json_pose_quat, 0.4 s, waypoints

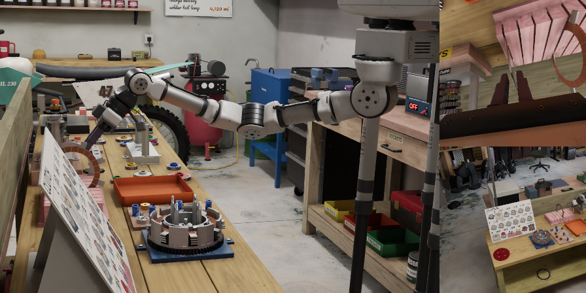R 930 -346 139, 61 -13 -78, 21 98 0, 16. Base. Camera 1329 1306 511, -43 -88 -22, -90 43 2
{"arm": {"position": [0.930, -0.346, 0.139], "rotation": [0.331, 0.101, 0.938, -0.035], "gripper": 0.016}, "base": [0.000, 0.000, 0.000]}

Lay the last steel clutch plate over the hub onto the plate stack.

{"arm": {"position": [0.930, -0.346, 0.138], "gripper": 0.000}}
